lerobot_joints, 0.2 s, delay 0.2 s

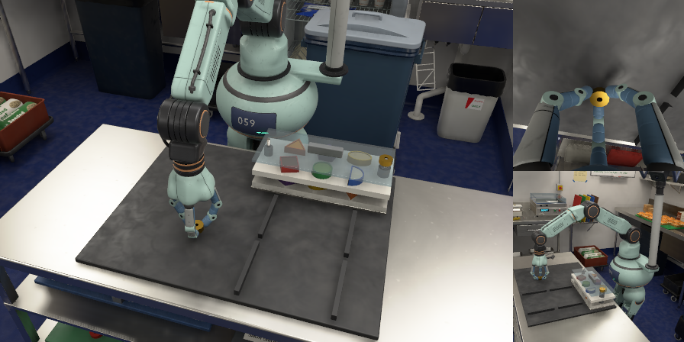R joints -4 51 66 -1 58 -70, 632 41 40, -1 0 -100, 27 96 0, 23, tips 0 -19 146, 18 10 146, -17 10 146. Torso joints 314. Base. Camera 1255 361 711, -76 -23 -61, -29 96 0
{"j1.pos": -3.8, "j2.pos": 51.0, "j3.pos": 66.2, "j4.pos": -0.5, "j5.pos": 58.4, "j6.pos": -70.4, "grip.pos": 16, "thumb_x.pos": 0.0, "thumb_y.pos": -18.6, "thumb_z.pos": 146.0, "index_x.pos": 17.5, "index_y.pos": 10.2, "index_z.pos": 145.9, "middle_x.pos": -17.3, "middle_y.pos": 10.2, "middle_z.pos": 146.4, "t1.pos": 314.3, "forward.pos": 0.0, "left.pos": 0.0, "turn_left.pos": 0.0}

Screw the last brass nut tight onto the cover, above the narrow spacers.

{"j1.pos": -6.3, "j2.pos": 38.6, "j3.pos": 83.3, "j4.pos": -0.9, "j5.pos": 53.5, "j6.pos": -93.7, "grip.pos": 6, "thumb_x.pos": 0.0, "thumb_y.pos": -8.2, "thumb_z.pos": 141.6, "index_x.pos": 4.4, "index_y.pos": 2.4, "index_z.pos": 139.5, "middle_x.pos": -4.0, "middle_y.pos": 2.3, "middle_z.pos": 139.8, "t1.pos": 314.3, "forward.pos": 0.0, "left.pos": 0.0, "turn_left.pos": 0.0}
